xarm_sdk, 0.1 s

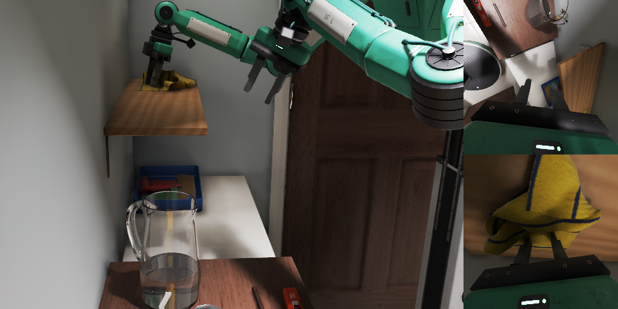R 721 -389 365, 25 9 -96, -34 94 0, 40. L 472 143 432, 37 -21 -90, 81 -41 43, 40. Base. Camera 639 1175 618, -10 -95 -30, -99 10 2
right.set_servo_cartesian([721.5, -389.4, 365.4, 179.8, 15.2, -160.4])
right.set_gripper_position(307)
left.set_servo_cartesian([472.2, 142.6, 432.3, 154.8, 0.8, 62.5])
left.set_gripper_position(312)
base.move(0.0, 0.0, 0.0)

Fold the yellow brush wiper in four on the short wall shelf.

right.set_servo_cartesian([720.9, -382.8, 362.2, 179.8, 15.2, -159.6])
left.set_servo_cartesian([473.0, 142.0, 432.3, 154.8, 0.8, 62.5])
base.move(0.0, -0.1, 0.0)
